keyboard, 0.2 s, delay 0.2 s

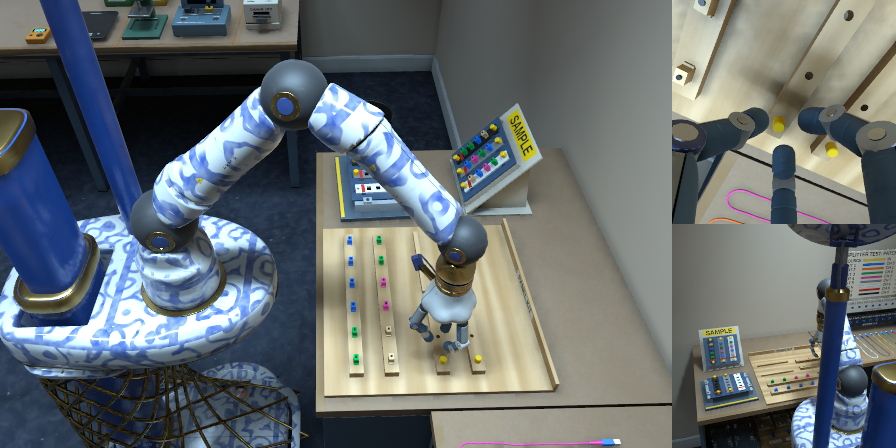R 184 882 588, 0 100 0, 100 0 2, 25, tips 0 -21 146, 18 10 146, -18 10 147. Base. Camera 962, -1 71 70, 100 1 0

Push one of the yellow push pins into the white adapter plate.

> d1 f15 s2
